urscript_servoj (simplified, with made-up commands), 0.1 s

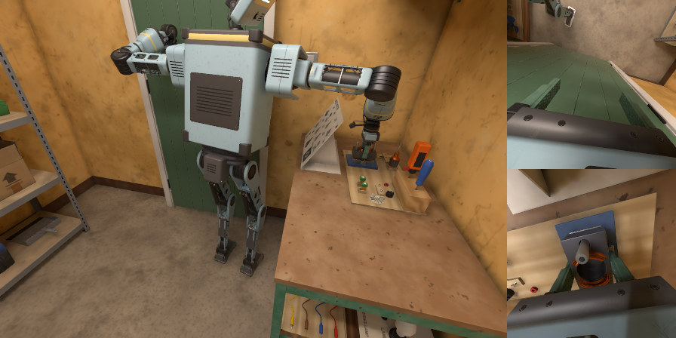R joints 80 98 -102 101 -94 57 -98, 261 -600 66, 0 0 -100, 98 21 0, 58. L joints 106 113 -66 127 -74 112 -148, 192 515 368, 1 0 -100, -26 96 0, 110. Torso joints 501. Base. Camera -931 -560 602, 77 37 -52, 45 -90 1
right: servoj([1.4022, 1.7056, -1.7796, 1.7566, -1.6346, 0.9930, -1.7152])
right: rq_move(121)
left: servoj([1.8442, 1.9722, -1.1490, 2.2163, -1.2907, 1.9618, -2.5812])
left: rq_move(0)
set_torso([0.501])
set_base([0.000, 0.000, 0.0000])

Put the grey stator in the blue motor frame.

right: servoj([1.3990, 1.7016, -1.7811, 1.7506, -1.6316, 0.9889, -1.7184])
right: rq_move(88)
left: servoj([1.8437, 1.9709, -1.1488, 2.2165, -1.2907, 1.9619, -2.5797])
